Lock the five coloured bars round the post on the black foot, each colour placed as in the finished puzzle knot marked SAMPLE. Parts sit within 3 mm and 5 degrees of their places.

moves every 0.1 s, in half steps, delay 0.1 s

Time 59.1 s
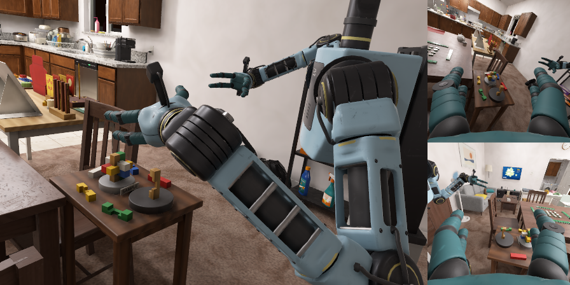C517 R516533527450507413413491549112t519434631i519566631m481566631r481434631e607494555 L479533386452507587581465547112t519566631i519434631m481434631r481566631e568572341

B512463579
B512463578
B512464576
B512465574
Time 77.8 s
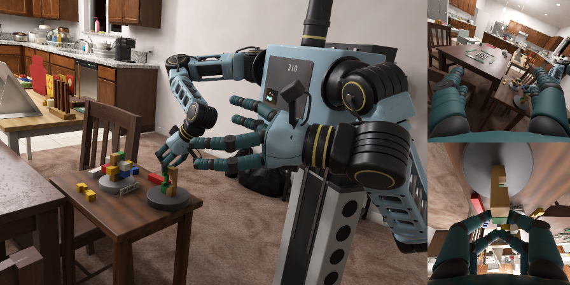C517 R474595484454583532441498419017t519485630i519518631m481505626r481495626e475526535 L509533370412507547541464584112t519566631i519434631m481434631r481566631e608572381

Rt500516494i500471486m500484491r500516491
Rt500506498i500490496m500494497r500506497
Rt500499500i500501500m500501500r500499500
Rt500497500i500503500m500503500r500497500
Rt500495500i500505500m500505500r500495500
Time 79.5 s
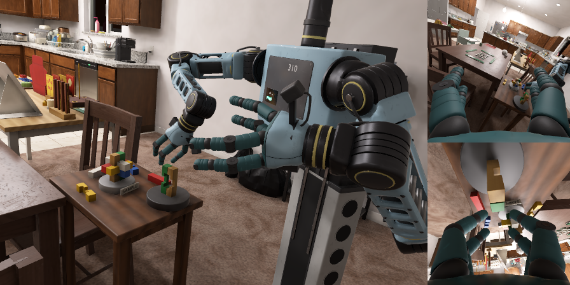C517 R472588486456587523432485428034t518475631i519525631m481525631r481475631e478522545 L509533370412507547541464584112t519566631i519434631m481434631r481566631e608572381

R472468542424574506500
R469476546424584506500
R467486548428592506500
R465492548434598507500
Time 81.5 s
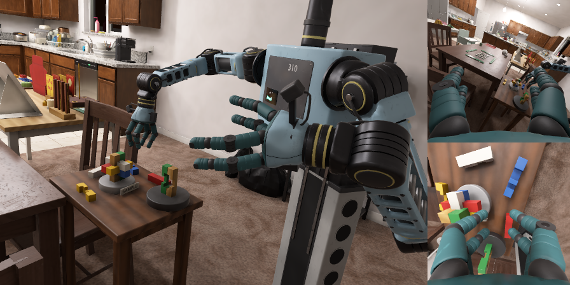C517 R445595520496599486560513579034t518475631i519525631m481525631r481475631e504518576 L509533370412507546541464584112t519566631i519434631m481434631r481566631e608572381

R483582522488548458500e448524456
R488554514494532473500
R495528507498518488500
hold
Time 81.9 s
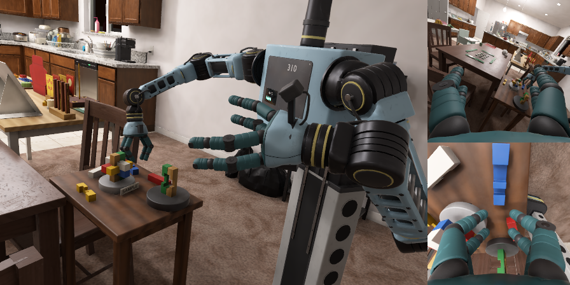C517 R442609523515596478581501559034t518475631i519525631m481525631r481475631e495522569 L509533370412507547541464584112t519566631i519434631m481434631r481566631e608572381

hold
R502500500500500500500
hold
hold
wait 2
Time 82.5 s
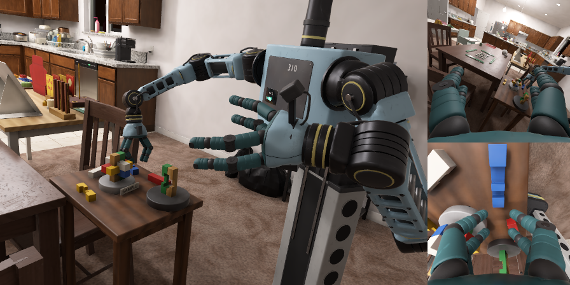C517 R442610523516596478582500558034t518475631i519525631m481525631r481475631e494523568 L509533370412507547541464584112t519566631i519434631m481434631r481566631e608572381

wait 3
R502506498
R502516498
R502534498
R502548500
R502550500
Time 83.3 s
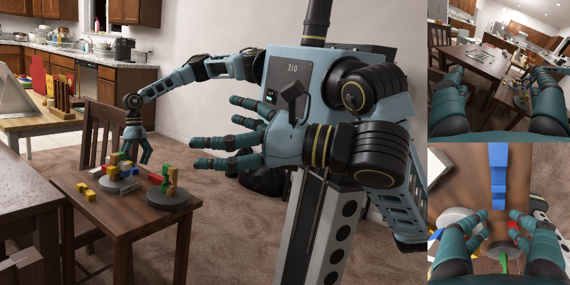C517 R442614523516596478582500558034t518475631i519525631m481525631r481475631e493525567 L509533370412507547541464584112t519566631i519434631m481434631r481566631e608572381

R502542500
R502530500
R502518500
hold
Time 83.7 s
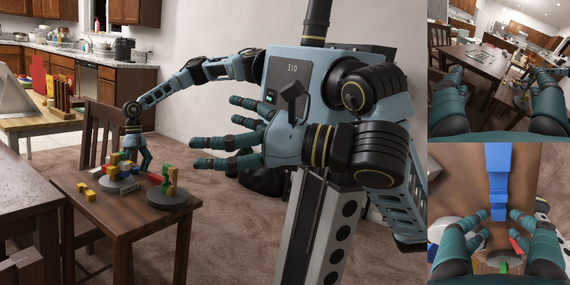C517 R442620523516596478582500558034t518475631i519525631m481525631r481475631e492527565 L509533370412507547541464584112t519566631i519434631m481434631r481566631e608572381

hold
hold
hold
Rt500512500i500489500m500489500r500511500
hold
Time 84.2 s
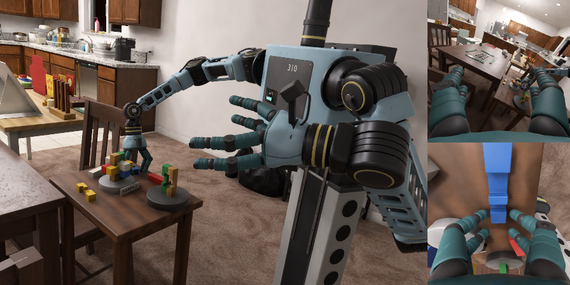C517 R442621523516596478582500558033t518475631i519525631m481524631r481476631e491527565 L509533370412507547541464584112t519566631i519434631m481434631r481566631e608572381

Rt500506499i500489500m500489500r500511500
Rt500501499i500501500m500495500r500505500
Rt500507498i500492497m500495498r500505498
Rt500517494i500479491m500483492r500517492
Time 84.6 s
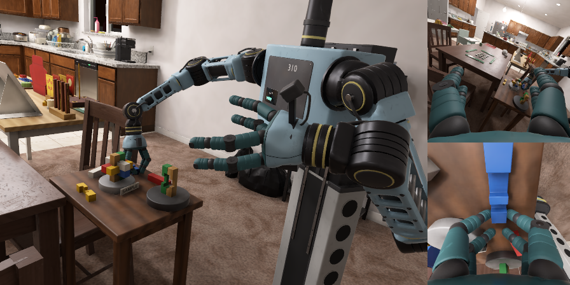C517 R442621523516596478582500558021t518482631i519519632m481513631r481487631e491527565 L509533370412507547541464584112t519566631i519434631m481434631r481566631e608572381

Rt500524489i500466482m500472483r500528483
Rt500524488i500463479m500474483r500526483
Rm500478486r500522486
R502496500t500522490i500465481m500479487r500521487
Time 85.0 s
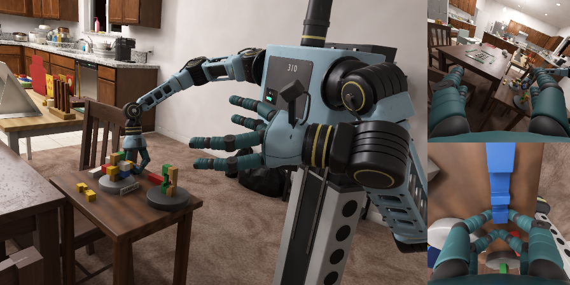C517 R442621523516596478582500558017t518486631i519519631m481505627r481495627e491527565 L509533370412507547541464584112t519566631i519434631m481434631r481566631e608573381

R502490500m500480487r500520487
R502480500t500521490m500480488
R510464497502492502500i500466482r500520488
R523444495501480504500m500481488r500519488
R544432490503462508500
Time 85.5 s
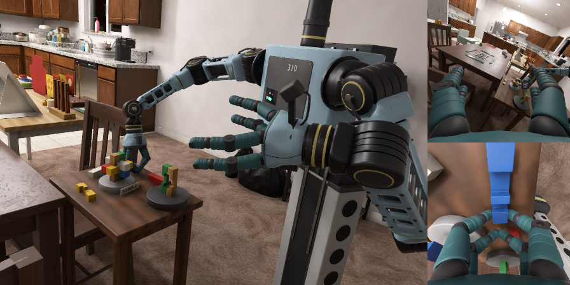C517 R442618523516596478581500558017t518486631i519519631m481505627r481495627e492526566 L509533370412507547541464584112t519566631i519434631m481434631r481566631e608573381

R567430483504440513500
R588440478506420513500
R605456474506404513500
R613474473507394511500
